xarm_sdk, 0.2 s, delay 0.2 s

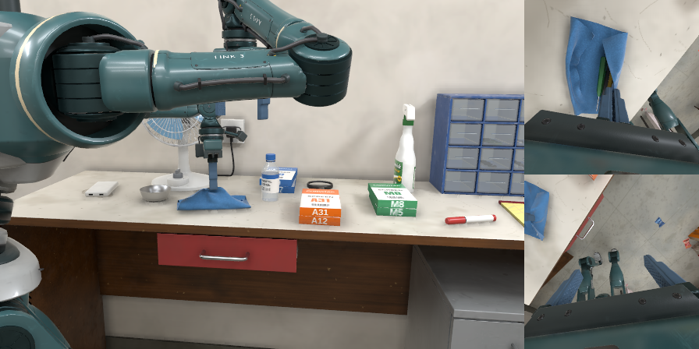R 380 -171 395, 0 0 -100, 0 -100 0, 110. L 528 91 172, -11 -16 -98, -60 -78 19, 2. Base. Camera -247 -827 469, 71 67 -22, 69 -72 1
right.set_servo_cartesian([379.6, -171.5, 394.7, 180.0, 0.0, 0.0])
right.set_gripper_position(850)
left.set_servo_cartesian([528.2, 91.3, 171.9, 168.9, -0.3, -37.4])
left.set_gripper_position(15)
base.move(0.0, 0.0, 0.0)

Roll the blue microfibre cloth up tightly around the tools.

right.set_servo_cartesian([379.7, -171.6, 394.6, 180.0, 0.0, 0.0])
left.set_servo_cartesian([545.5, 113.4, 151.4, 162.1, -0.2, -37.4])
left.set_gripper_position(24)
base.move(0.1, -0.2, 0.0)
